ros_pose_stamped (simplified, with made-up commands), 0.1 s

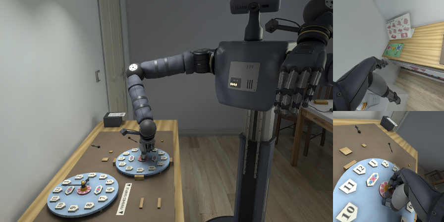R 359 -366 47, 6 -5 -100, -69 -73 0, 10, tips 18 28 106, 18 62 107, 6 44 73, -10 40 65, -21 39 58. L 476 268 456, 0 0 -100, -100 0 0, 96, tips 15 12 123, 21 -106 124, 4 -106 125, -12 -107 122, -28 -104 102. Base. Camera 1042 403 607, -71 -64 -30, -66 75 -2
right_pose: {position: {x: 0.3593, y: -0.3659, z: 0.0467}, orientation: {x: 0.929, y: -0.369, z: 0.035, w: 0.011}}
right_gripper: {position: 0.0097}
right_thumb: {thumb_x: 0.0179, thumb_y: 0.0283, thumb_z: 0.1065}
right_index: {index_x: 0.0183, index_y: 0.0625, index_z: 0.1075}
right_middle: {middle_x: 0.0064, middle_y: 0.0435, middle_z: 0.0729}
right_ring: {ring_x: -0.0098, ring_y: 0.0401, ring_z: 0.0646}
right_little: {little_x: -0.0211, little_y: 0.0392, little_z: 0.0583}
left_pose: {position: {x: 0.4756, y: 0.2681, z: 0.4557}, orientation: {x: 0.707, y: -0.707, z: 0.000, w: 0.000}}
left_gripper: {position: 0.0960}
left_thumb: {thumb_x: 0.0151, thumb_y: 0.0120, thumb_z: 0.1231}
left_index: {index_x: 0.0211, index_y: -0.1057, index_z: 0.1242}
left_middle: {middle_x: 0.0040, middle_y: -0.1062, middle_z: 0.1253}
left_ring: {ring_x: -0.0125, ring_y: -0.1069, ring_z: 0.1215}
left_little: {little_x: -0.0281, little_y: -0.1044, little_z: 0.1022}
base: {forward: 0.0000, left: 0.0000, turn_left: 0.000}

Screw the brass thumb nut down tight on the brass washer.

right_pose: {position: {x: 0.3594, y: -0.3660, z: 0.0466}, orientation: {x: 0.901, y: -0.433, z: 0.034, w: 0.014}}
right_gripper: {position: 0.0000}
right_thumb: {thumb_x: 0.0179, thumb_y: 0.0353, thumb_z: 0.1045}
right_index: {index_x: 0.0193, index_y: 0.0565, index_z: 0.1055}
right_middle: {middle_x: 0.0064, middle_y: 0.0435, middle_z: 0.0699}
right_ring: {ring_x: -0.0098, ring_y: 0.0401, ring_z: 0.0616}
right_little: {little_x: -0.0209, little_y: 0.0391, little_z: 0.0564}
left_pose: {position: {x: 0.4755, y: 0.2681, z: 0.4558}, orientation: {x: 0.707, y: -0.707, z: 0.000, w: 0.000}}
